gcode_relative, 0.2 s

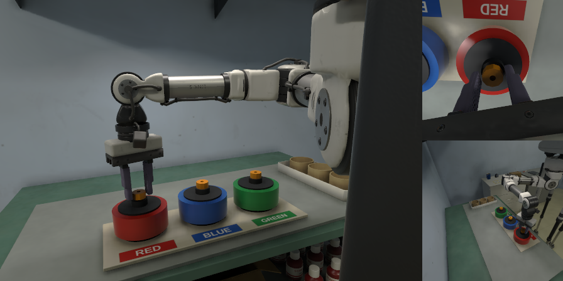R 658 162 915, 1 0 -100, -19 98 0, 36. Base. Camera 87 255 1140, 88 -42 -21, -44 -90 -4

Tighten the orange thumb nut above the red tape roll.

G91 G1 X-0.4 Y0.3 Z-0.2 A-0.5 B-0.2 C24.2 S35.7
